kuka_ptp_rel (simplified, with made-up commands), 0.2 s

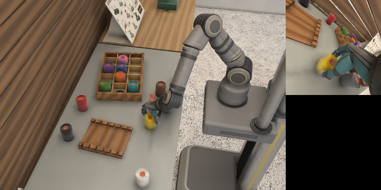R joints 6 34 51 123 98 -61 -47, 412 167 866, 0 0 -100, 82 -57 0, 63, tips 13 1 104, 18 77 105, 3 77 106. Torso joints 540. Base. Camera 284 1014 1878, 13 -69 -71, -98 -19 0

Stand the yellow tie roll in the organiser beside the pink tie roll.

PTP_REL {A1 -0.13, A2 0.15, A3 -0.09, A4 -0.06, A5 -0.10, A6 -0.04, A7 0.12}
GRIP(62.7)
SET_thumb({thumb_x -0.1, thumb_y 2.0, thumb_z 0.0})
SET_index({index_x 0.0, index_y -1.1, index_z 0.0})
SET_middle({middle_x 0.0, middle_y -1.4, middle_z 0.1})
